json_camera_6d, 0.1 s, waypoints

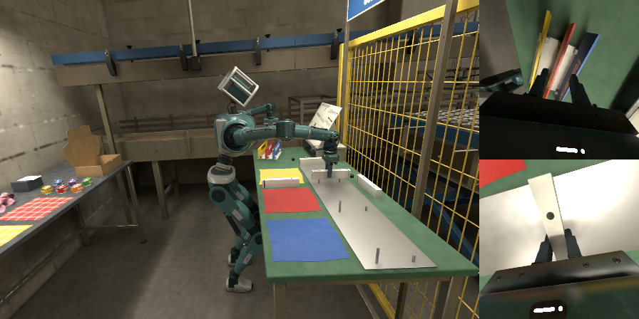R 478 79 1320, 5 95 31, 2 -32 95, 24. L 247 -201 1910, 6 95 29, 98 1 -21, 42. Base. Camera 559, -7 -95 -30
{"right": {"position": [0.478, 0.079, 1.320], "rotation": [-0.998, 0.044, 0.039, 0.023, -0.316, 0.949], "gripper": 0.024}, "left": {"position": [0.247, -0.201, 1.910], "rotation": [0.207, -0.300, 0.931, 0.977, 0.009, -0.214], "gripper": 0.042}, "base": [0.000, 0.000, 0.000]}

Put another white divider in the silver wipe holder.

{"right": {"position": [0.479, 0.090, 1.322], "rotation": [-0.998, 0.048, 0.042, 0.025, -0.313, 0.949], "gripper": 0.000}, "left": {"position": [0.247, -0.200, 1.909], "rotation": [0.207, -0.300, 0.931, 0.977, 0.009, -0.214], "gripper": 0.042}, "base": [0.000, 0.000, 0.000]}
